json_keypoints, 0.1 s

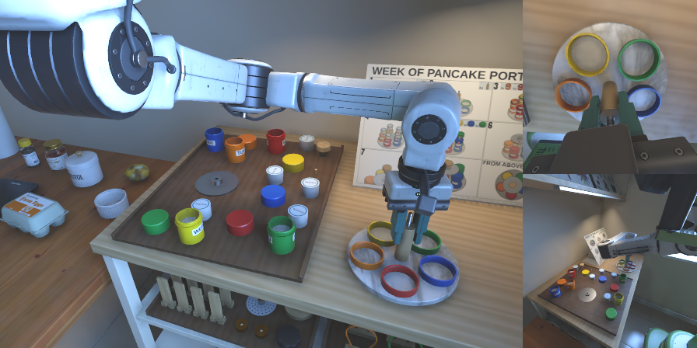R 599 -347 73, 0 0 -100, 26 -96 0, 25. Base. Camera 51 -287 531, 79 31 -54, 33 -94 -5
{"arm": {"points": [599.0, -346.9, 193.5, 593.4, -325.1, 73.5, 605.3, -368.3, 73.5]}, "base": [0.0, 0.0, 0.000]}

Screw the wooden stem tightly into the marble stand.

{"arm": {"points": [599.2, -346.8, 194.2, 601.6, -336.9, 74.2, 597.5, -356.5, 74.2]}, "base": [0.2, 0.0, 0.000]}
